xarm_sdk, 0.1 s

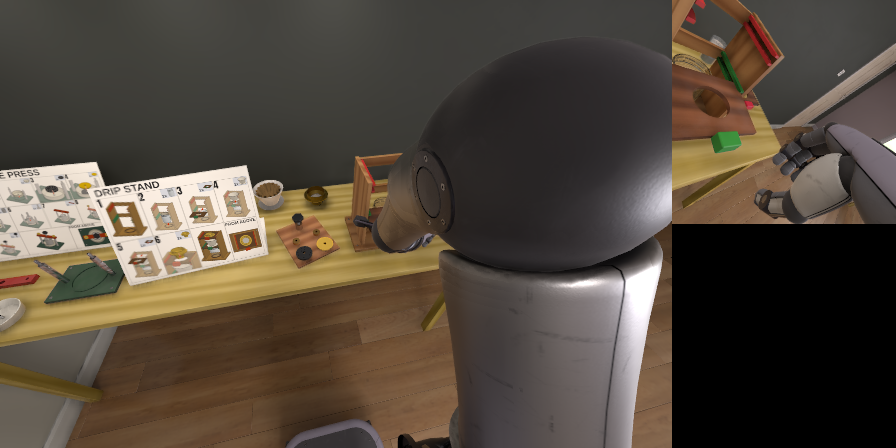R 453 -266 253, 14 -16 -98, 47 -86 21, 28, tips 13 19 104, 18 60 106, 3 59 106, -11 60 102. Base. Head -11 46. Camera 129 -16 698, 68 -14 -72, -20 -98 0
arm.set_servo_cartesian([452.7, -266.1, 253.1, 168.1, -2.5, 29.3])
arm.set_gripper_position(295)
arm.move_thumb(12.9, 19.1, 104.5)
arm.move_index(17.7, 60.1, 105.7)
arm.move_middle(3.0, 59.3, 105.7)
arm.move_ring(-10.5, 59.6, 101.9)
base.move(0.0, 0.0, 0.0)
head.move(-11.4, 45.8)

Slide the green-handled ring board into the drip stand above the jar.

arm.set_servo_cartesian([474.6, -289.3, 191.8, 166.2, -0.9, 35.9])
arm.set_gripper_position(208)
arm.move_thumb(12.9, 23.1, 104.0)
arm.move_index(17.7, 56.5, 105.2)
arm.move_middle(3.0, 57.5, 105.2)
arm.move_ring(-10.5, 58.4, 102.0)
